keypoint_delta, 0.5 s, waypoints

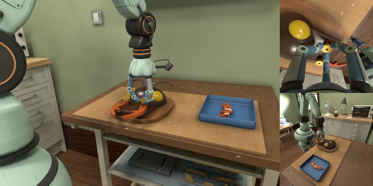R 2 252 654, 0 100 0, -57 0 -82, 22, tips 0 -17 146, 17 10 146, -17 10 146. Base. Camera 331, -2 33 94, 100 5 0

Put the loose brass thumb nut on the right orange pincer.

R500500500487500525513500475t500490500i509505500m493504501 B499500500
